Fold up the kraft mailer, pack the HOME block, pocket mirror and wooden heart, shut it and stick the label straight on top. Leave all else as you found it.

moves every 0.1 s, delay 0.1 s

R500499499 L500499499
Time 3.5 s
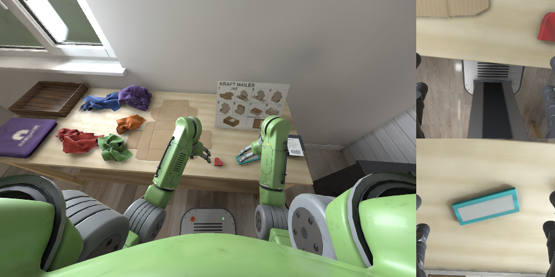C558 R559663321500600500400500500126t518426647i518574647m482574647r482426647e549625249 L483660319500600500600500500126t518574647i518426647m482426647r482574647e453617251 E500558

R500497499 L500497499
R500490499e500491500 L500490499e500491500
R500481499e500483500 L499482499e500483500
R500475499e500477500 L499475499e500477500
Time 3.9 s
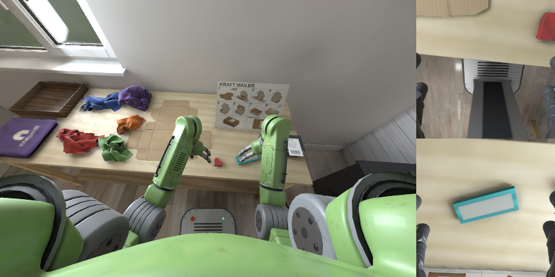C558 R559662321500600500400500500126t518426647i518574647m482574647r482426647e549626249 L483659319500600500600500500126t518574647i518426647m482426647r482574647e453618251 E500558

R499475498e500476500 L499475498e500476500
R499477498e500477500 L500477499e500477500
R500481499e500480500 L500481499e500480500
R500489500e500488500 L500489499e499487499
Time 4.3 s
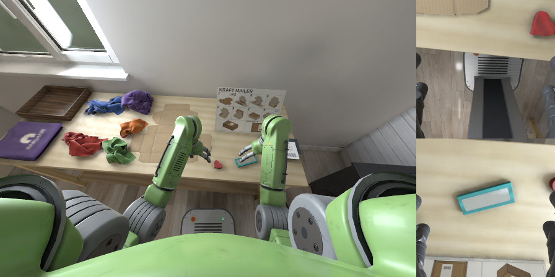C558 R559662321500600500400500500126t518426647i518574647m482574647r482426647e549625249 L483659320500600500600500500126t518574647i518426647m482426647r482574647e453618251 E500558

hold
hold
hold
hold
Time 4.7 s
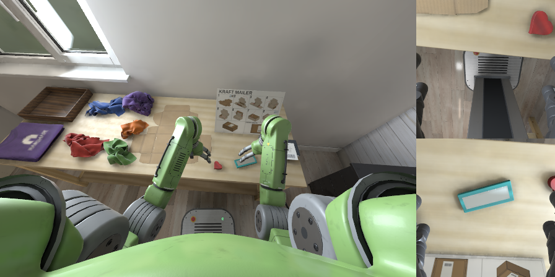C558 R559662321500600500400500500126t518426647i518574647m482574647r482426647e549625249 L483660319500600500600500500126t518574647i518426647m482426647r482574647e453617251 E500558

hold
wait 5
B500503499
B498511497
B496524494
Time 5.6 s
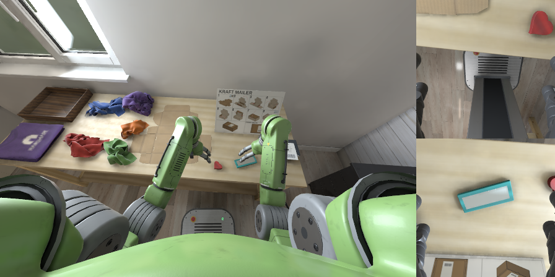C558 R559662321500600500400500500126t518426647i518574647m482574647r482426647e549625249 L482659319500600500600500500126t518574647i518426647m482426647r482574647e452616251 E500558

B494538490
B493548487
B492555485
B492557485
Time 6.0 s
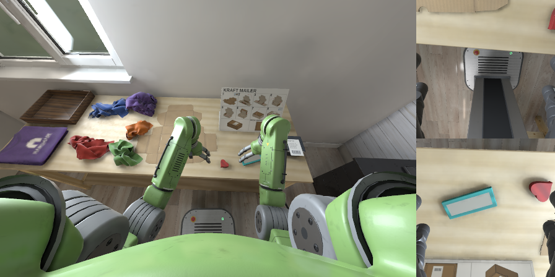C558 R558662321500600500400500500126t518426647i518574647m482574647r482426647e550625250 L481659319500600500600500500126t518574647i518426647m482426647r482574647e454616251 E500558

B493556485
B493550487
B494541489
B496530492
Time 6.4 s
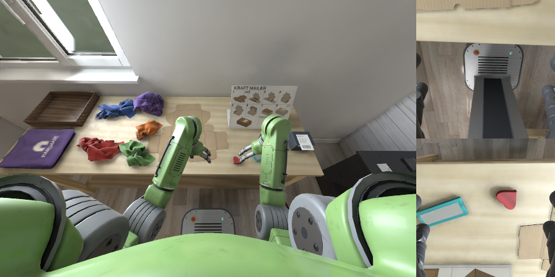C558 R560662321500600500400500500126t518426647i518574647m482574647r482426647e553625250 L483660319500600500600500500126t518574647i518426647m482426647r482574647e457616251 E500558

B498517495
hold
hold
hold
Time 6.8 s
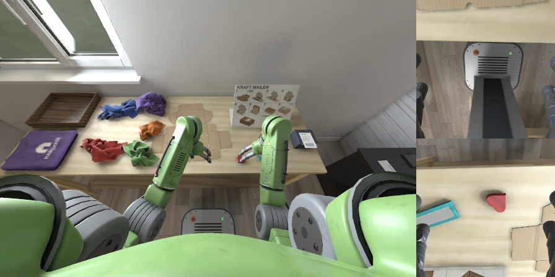C558 R561662321500600500400500500126t518426647i518574647m482574647r482426647e551625249 L484659319500600500600500500126t518574647i518426647m482426647r482574647e455616251 E500558

hold
hold
hold
hold
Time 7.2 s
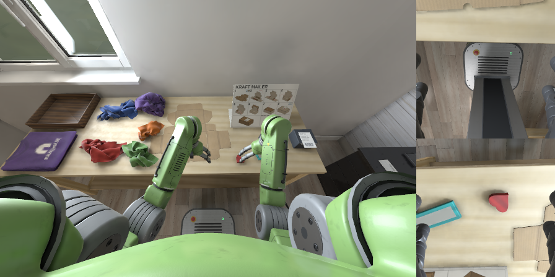C558 R559662321500600500400500500126t518426647i518574647m482574647r482426647e549625249 L482659319500600500600500500126t518574647i518426647m482426647r482574647e452616251 E500558

hold
hold
hold
R524513504500494487500t500505500i500495500m500495500r500505500e500502501 L482510515506506510500t500495500i500505500m500505500r500495500
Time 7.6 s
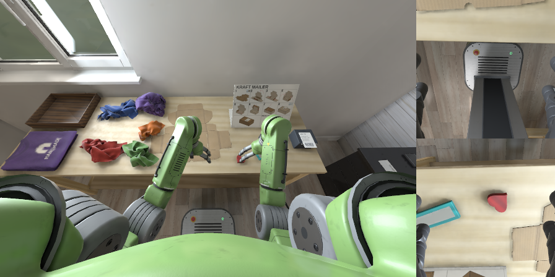C558 R559662321500600500400500500126t518426647i518574647m482574647r482426647e549625249 L483660319500600500600500500126t518574647i518426647m482426647r482574647e453616251 E500558

R546525511500487475500t500511500i500489500m500489500r500511500 L462520531513513520500
R554526518501483470500t500511500i500489500m500489500r500511500 L454520538515517524500t500495500i500505500m500505500r500495500
R554520525503481468500t500509499i500489499m500489499r500511499 L454515541515518526500t500497500i500504500m500504500r500496500
R549513532505479468500t500507500i500489500m500489500r500511500 L456511541514518528500t500497500i500505500m500505500r500495500
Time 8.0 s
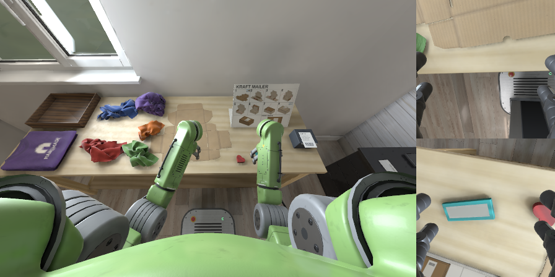C558 R579671327533594503407533481109t518437647i518562647m482562647r482438647e549628251 L467666333475595518595528484120t518568647i518432647m482432647r482568647e453620252 E500558

R543507537506477470500t500506500i500489500m500489500r500511500 L459506540514519528500t500497500i500504500m500504500r500496500
R535502541506475471500t500506500i500495500m500495500r500505500 L461502540513519529500t500497500i500504500m500504500r500496500
R527499545507473472500t500506500i500496500m500496500r500504500 L463499539513519529500t500497500i500504500m500504500r500496500
R518495548507471474500t500503500i500499500m500499500r500501500 L466496538512520529500t500497500i500504500m500504500r500496500
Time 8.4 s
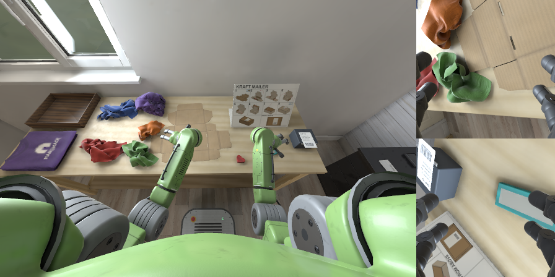C558 R597673344564573525440568458090t518446647i518552647m482552647r482448647e549634252 L449668351448574544569566471111t518564647i518437647m482437647r482563647e453625252 E500558

R511492549507471476500t500505501i500484500m500484500r500516500 L468495536511520530500t500497500i500504500m500504500r500496500
R503489549508470477500t500499500i500498500m500498500r500502500 L470495535510520530500t500497500i500504500m500504500r500496500
R496486548508470477500t500502500i500499500m500499500r500501500 L471496534509520530500t500497500i500504500m500504500r500496500
R491483544507470477500i500506500m500506500r500494500 L470497532509520530500t500497500i500504500m500504500r500496500
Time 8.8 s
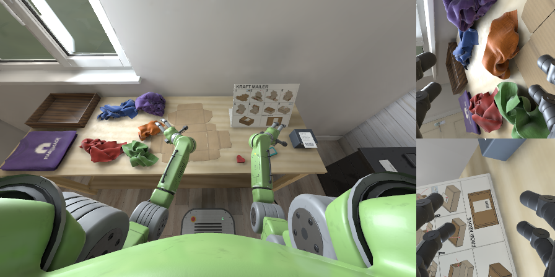C558 R601669366567546558487585449080t518449647i518544647m482544647r482456647e549638253 L435665368440541568526591468102t518560647i518442647m482442647r482558647e452630251 E500558

R487480540507470476500t500503500 L469498532508521529500t500496500i500504500m500504500r500496500
R483476535507470476500 L469499533506523527500t500496500i500504500m500504500r500496500
R479473530508471475500 L473500535503524524500t500496500i500504500m500504500r500496500
R477470524508473474500 L484502536498526522500t500497500i500504500m500504500r500496500
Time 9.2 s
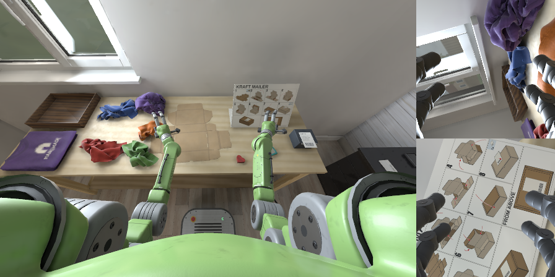C558 R595660384547519586536585461082t518451647i518549647m482549647r482451647e550639254 L423663383453511588479595477093t518556647i518447647m482447647r482553647e450636253 E500558

R475469520507474473500 L495504536494526520500t500497500i500504500m500504500r500496500
R472468514507475472500 L502508530490523517500t500497500i500504500m500504500r500495500
R470469510508476471500 L506512524487520515500t500496500i500505500m500505500r500495500
R466473505508477470500 L509516520484520516500t500496500i500505500m500505500r500495500
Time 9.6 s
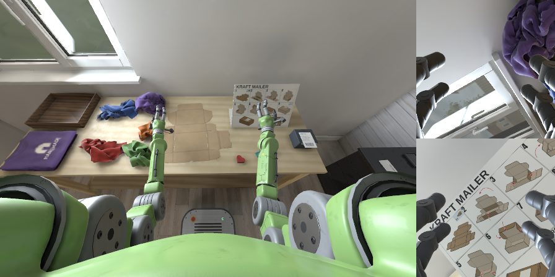C558 R583647392517497599576565489082t518451647i518549647m482549647r482451647e552637256 L422666398482511598447582481084t518552647i518451647m482451647r482548647e447641261 E500558

R462476501507477470500 L510520518481522518500t500496500i500505500m500505500r500495500
R459482497506477470500 L508524513478521519500t500496500i500505500m500505500r500495500
R457488494506477470500 L504527508476519519500t500496500i500505500m500505500r500495500
R456495490506477470500 L500528501475518519500t500497500i500505500m500505500r500495500
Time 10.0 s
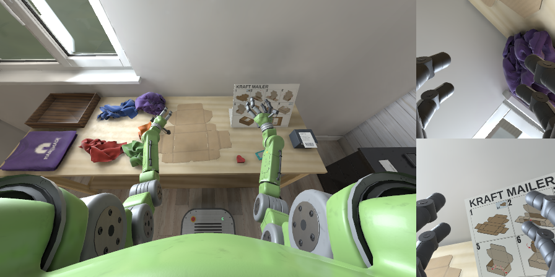C558 R566638393481489598594526522082t518451647i518549647m482549647r482451647e553637258 L427676405505537593421559481073t518547647i518457647m482457647r482542647e443638272 E500558

R456501487505477470500 L495525496474516519500t500496500i500505500m500505500r500495500
R456508484503476470500 L490522490474514520500t500496500i500505500m500505500r500495500
R457513480502475471500 L485518486473513521500t500495500i500505500m500505500r500495500
R461519476502475471500 L479513481473512521500t500495500i500505500m500505500r500495500
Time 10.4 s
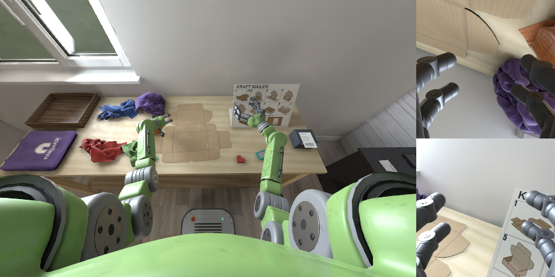C558 R546640387447500585584484552082t518451647i518549647m482549647r482451647e554637260 L424688402508570571405526485063t518542647i518463647m482463647r482537647e439631282 E500558

R465524474501475471500 L477507480474510520500t500495500i500505500m500505500r500495500
R469529471499474472500 L485503487483506513500t500495500i500505500m500505500r500495500
R474532469498474472500 L495500495t500495500i500505500m500505500r500495500
R482535466497474472500 Lt500495500i500505500m500505500r500495500
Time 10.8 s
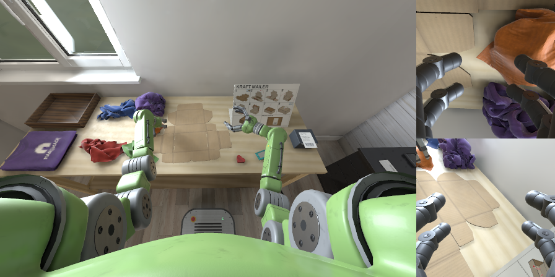C558 R531652375426526562548456576082t518451647i518549647m482549647r482451647e555636262 L416692395497588548400500493051t518536647i518468647m482468647r482531647e437624291 E500558

R488537464496474471500 Lt500495500i500505500m500505500r500494500
R496537463495474471500 Lt500495500i500505500m500505500r500494500
R503536462494474472500 Lt500494500i500505500m500506500r500494500
R511533462493475473500 Lt500494500i500505500m500505500r500494500
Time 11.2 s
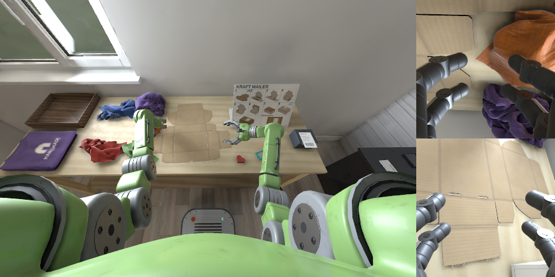C558 R527669360426560532498451587082t518451647i518549647m482549647r482451647e554634265 L416692395497588547400500493039t518530647i518474647m482474647r482525647e437624291 E500558

R517530463492475472500 Lt500494500i500505500m500506500r500494500
R524526464491476472500 Lt500494500i500505500m500506500r500494500
R530521466490476471500 Lt500494500i500505500m500506500r500494500
R537515468489476471500 Lt500494500i500505500m500506500r500494500
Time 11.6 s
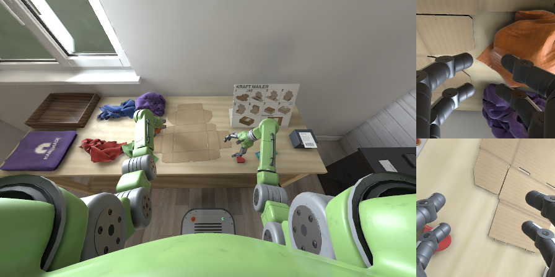C558 R536682343450587501452471583082t518451647i518549647m482549647r482451647e553632266 L416692395497588547400500493026t518522647i518480647m482481647r482518647e437624291 E500558

R538509472490478472500 Lt500494500i500506500m500506500r500494500
R525504483493486482500 Lt500494500i500506500m500506500r500494500
R510501493497495492500 Lt500494500i500506500m500505500
Lt500494500i500505500
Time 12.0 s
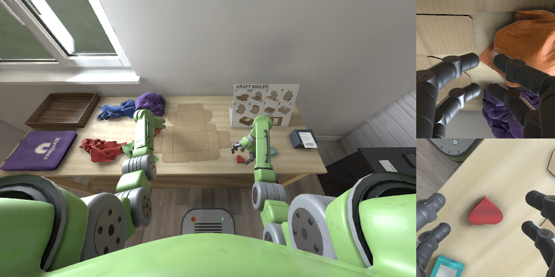C558 R549686334481596482428499569082t518451647i518549647m482549647r482451647e552630268 L416692395497588548400500493012t518514647i518486647m482488647r482511647e437624291 E500558

Lt500494497i500509496m500509496r500491496
Lt500498500i500502500m500501500r500500499
Lr500501500
R500498499 L501498498m500498501r500503501
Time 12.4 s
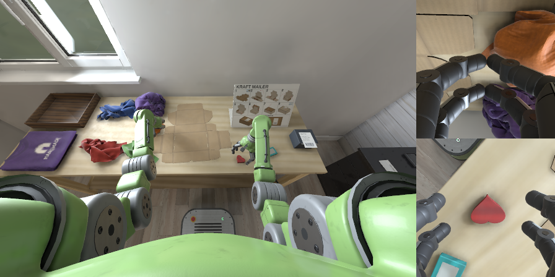C558 R549686334482597482428500569082t518451647i518549647m482549647r482451647e552630268 L416692395497588548400500493001t518509646i518492646m482492646r482507646e437624291 E500558

R500498498
hold
hold
hold
R501511501t500501500 L500499499
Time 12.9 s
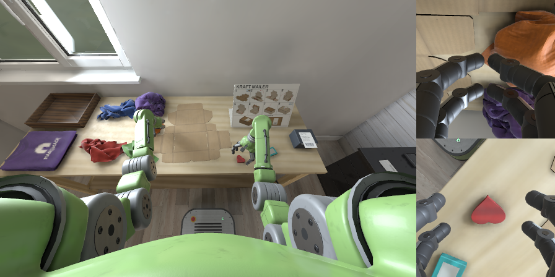C558 R549686334482597482428500569082t518451647i518549647m482549647r482451647e552630268 L416692395497588548400500493003t518509647i518491647m482491646r482509646e437624291 E500558

R501522502500499500500t500507500i500491500m500491500r500509500
R501527502t500502500i500499500m500499500r500501500
R501525502500499500500t500504500i500493500m500493500r500507500
R500523501t500498500i500501500m500501500r500499500
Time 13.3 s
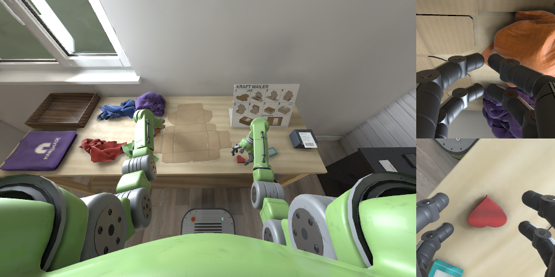C558 R549693334482597481427500568073t518456647i518545647m482545647r482455647e552633270 L416692395497588548400500493003t518509647i518491647m482491646r482509646e437624291 E500558

R500519499
R500518498
R500516499
R500510499
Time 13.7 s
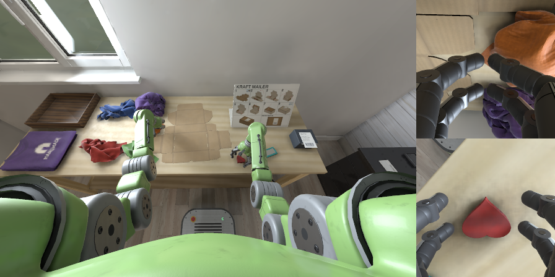C558 R549702335482596480427501568075t518454647i518545647m482545647r482455647e552635270 L416692395497588548400500493003t518509647i518491647m482491646r482509646e437624291 E500558

Rm500501500
Rt500505500i500495500m500495500r500505500
Rt500511500i500489500m500489500r500511500
Rt500511500i500489500m500488500r500512500
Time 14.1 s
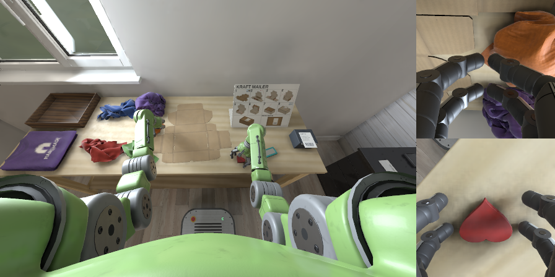C558 R550704336483597481427500568074t518455647i518545647m482544647r482454647e552635271 L416692395497588548400500493003t518509647i518491647m482491646r482509646e438624292 E500558

Rt500506500i500495500m500489500r500512500
Rt500505500i500495500m500495500r500505500
Rm500495500r500505500
Rr500505500
hold
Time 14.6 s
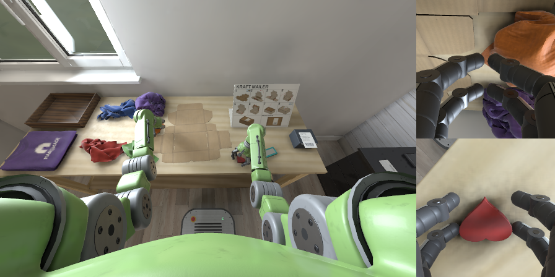C558 R550704336483597481427500568050t518467647i518533647m482537647r482462647e552635271 L416692395497588548400500493003t518509647i518491647m482491646r482509646e437624291 E500558

Rm500499500
Rt500504499i500495499m500496500r500504500
Rt500507498i500490498m500491499r500509499
Rt500499500i500501500m500495500r500506500
Rm500495500r500507500
R500499498m500494500r500507500
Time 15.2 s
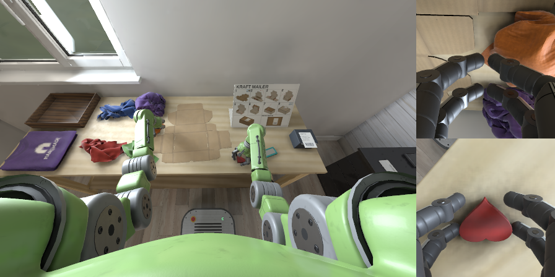C558 R550704336483597481427500568041t518471646i518528646m482536646r482463647e552636271 L416692395497588548400500493003t518509647i518491647m482491646r482509646e437624291 E500558

R500491498m500493500r500508500
R502481501500502501500r500508500
R506473506500505501500m500492499r500509499
R512477513500510500500m500491499r500510499
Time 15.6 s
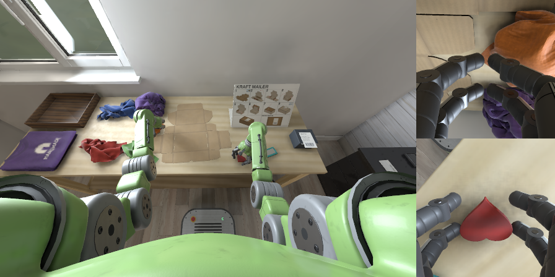C558 R550699336482597482428500570048t518468647i518532647m482536647r482464647e552635270 L416692395497588547400500493003t518509647i518491647m482491646r482509646e437624291 E500558

R519486524500517500500m500490499r500510498
R524494531499522500500m500489499r500511498
R525496533499524500500
R525497533500524500500m500488498r500511498
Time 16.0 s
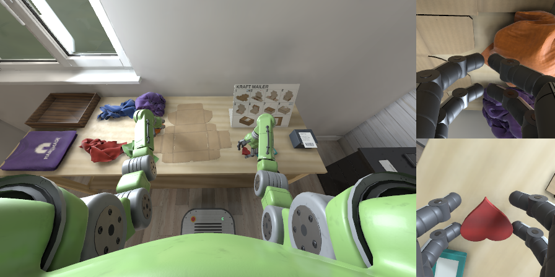C558 R558694347477596486449501586048t518468647i518532647m482536647r482465647e556630279 L416692395497588548400500493003t518509647i518491647m482491646r482509646e437624291 E500558

R526499533501524499500m500487498r500512498
R525501532501524499500m500486498
R525503531501524499500m500486497r500513497
R525504531501524499500m500485497r500514497
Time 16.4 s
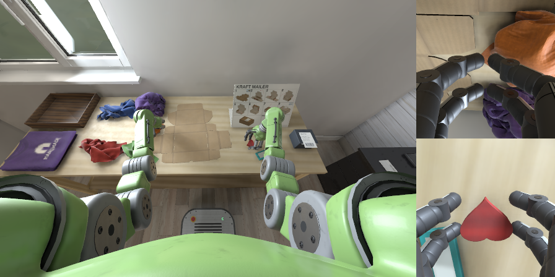C558 R569694361474596494482501598048t518468647i518532647m482536647r482465647e562624290 L416692395497588548400500493003t518509647i518491647m482491646r482509646e437624291 E500558

R524505532501523499500m500484497
R518509525502518499500m500484497r500515497
R509518512502509499500
R502522502m500483496r500516496
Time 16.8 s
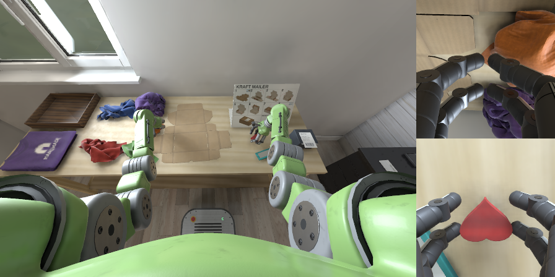C558 R577698373474596502511501599048t518468647i518532647m482535647r482465647e569617301 L416692395497588547400500493003t518509647i518491647m482491646r482509646e437624290 E500558

R499518498m500482496
R499511498r500517496
R499505498m500482496r500518496
Rm500482496
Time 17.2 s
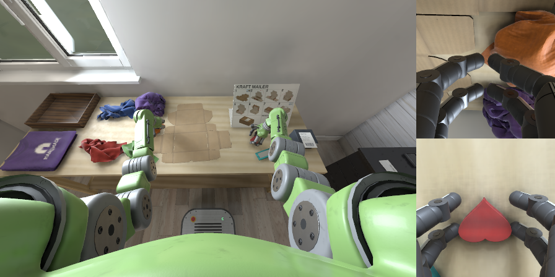C558 R578704374474597503511500599048t518468647i518532647m482534646r482464646e570615304 L416692395497588548400500493003t518509647i518491647m482491646r482509646e437624291 E500558

Rr500520496
Rm500481496r500521496
Rt500494500i500506500m500488498r500515498
Rt500488500i500512500m500495499r500509499
Rm500497499r500507499
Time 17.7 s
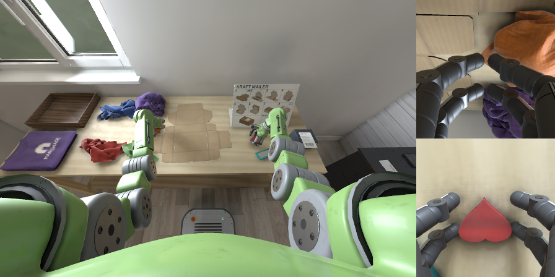C558 R578704374475597503511500599054t518465647i518535647m482534646r482464646e570615304 L416692395497588548400500493003t518509647i518491647m482491646r482509646e437624291 E500558

Rm500498499r500505499
Rm500499500r500504500
Rm500501500r500502500
Rm500502501r500501501
Rm500503501r500499501
Rm500504501r500498501
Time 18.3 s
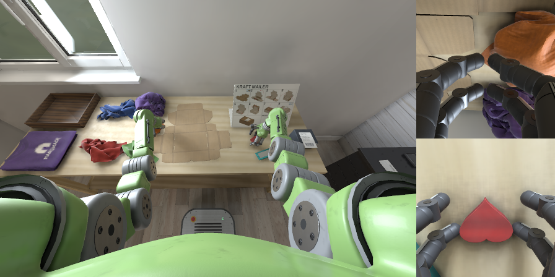C558 R578704374475597503511500599072t518456647i518544647m482537646r482464646e570615304 L416692395497588548400500493003t518509647i518491647m482491646r482509646e437624291 E500558

Rm500505501r500496501
Rm500506501r500495501
Rm500507501r500494501
R499495496m500507501r500492501
R499483496m500507501r500491501
R500478498m500503500r500496500
